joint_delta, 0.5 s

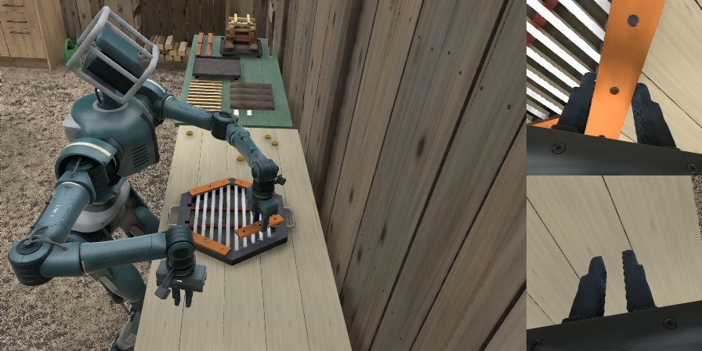R joints 98 88 -95 110 -88 93 -69, 365 -444 140, -1 0 -100, -100 -1 1, 18. L joints 86 -11 -84 49 83 -93 100, 518 -99 118, 0 0 -100, 65 -76 0, 36. Torso joints 375. Base. Camera 584 -1095 1037, -6 81 -59, 99 12 7

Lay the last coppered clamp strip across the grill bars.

R502500502501501504500500 L458499457490492555495465 T498 B500500500
